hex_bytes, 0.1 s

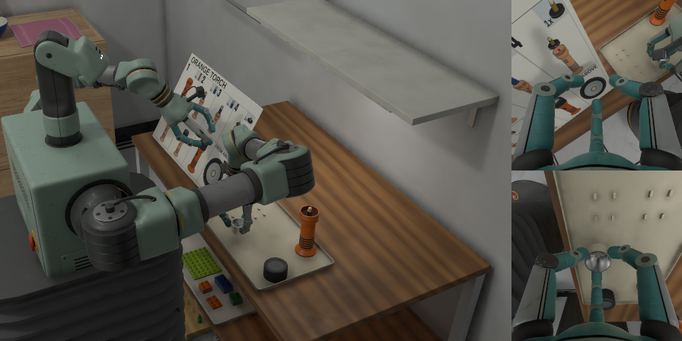R -9 1024 1307, 0 100 0, 100 0 -6, 35, tips 0 -23 146, 23 14 146, -23 13 146. L -105 884 1496, 66 75 5, 30 -21 -93, 43, tips 0 30 147, 26 -15 146, -26 -15 147. Base. Camera 1079, 2 55 83, 100 -3 0

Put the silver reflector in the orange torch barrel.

7E78AF72B800800800DBB800800800800800800800800800800800800800800800B18800800800800800800800800800800800800
